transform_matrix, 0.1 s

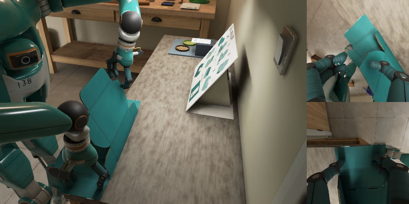R 415 -212 819, -1 0 -100, -100 -4 1, 67, tips 0 -43 146, 12 42 147, -12 42 147. L 380 151 939, -25 -1 -97, 75 -63 -19, 48, tips 0 33 132, 12 -32 130, -12 -32 131. Base. Camera 687 -574 1383, -18 80 -57, 97 24 2
right matrix: 0.040 -0.999 -0.010 0.415 -0.999 -0.040 0.000 -0.212 -0.001 0.010 -1.000 0.819; gripper: 0.067; thumb: 0.000 -0.043 0.146; index: 0.012 0.042 0.147; middle: -0.012 0.042 0.147
left matrix: 0.606 0.755 -0.251 0.380 0.779 -0.627 -0.008 0.151 -0.163 -0.191 -0.968 0.939; gripper: 0.048; thumb: 0.000 0.033 0.132; index: 0.012 -0.032 0.130; middle: -0.012 -0.032 0.131
base: 0.000 0.000 0.000

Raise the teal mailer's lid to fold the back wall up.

right matrix: 0.025 -1.000 -0.003 0.415 -1.000 -0.025 -0.001 -0.214 0.001 0.003 -1.000 0.804; gripper: 0.065; index: 0.012 0.038 0.147; middle: -0.012 0.039 0.147
left matrix: 0.593 0.741 -0.316 0.340 0.778 -0.628 -0.010 0.150 -0.205 -0.240 -0.949 0.913; gripper: 0.047; thumb: 0.000 0.031 0.132; index: 0.012 -0.033 0.131; middle: -0.012 -0.032 0.130
